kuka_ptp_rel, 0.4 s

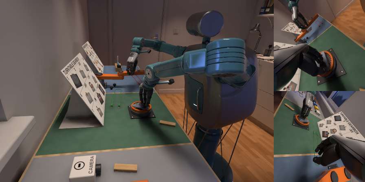R joints 119 74 -90 120 101 -60 -5, 501 -250 133, 0 0 -100, 63 78 0, 17, tips 15 31 125, 24 62 125, 6 63 125. L joints 136 41 -124 119 112 -32 -16, 476 81 71, 0 1 -100, -19 98 1, 25, tips 15 -26 124, 24 -67 125, 7 -66 125. Torso joints 131. Base. Camera 658 799 440, -17 -91 -38, -99 17 5

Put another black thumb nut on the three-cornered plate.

R: PTP_REL {A1 0.18, A2 -0.05, A3 0.10, A4 0.08, A5 0.02, A6 -0.17, A7 0.18}
R: GRIP(17.0)
L: PTP_REL {A1 8.31, A2 -3.84, A3 -7.83, A4 8.56, A5 -35.28, A6 3.35, A7 56.02}
L: GRIP(25.5)
L: SET_middle({middle_x -0.1, middle_y -0.9, middle_z 0.2})
SET_torso({t1 -0.9})
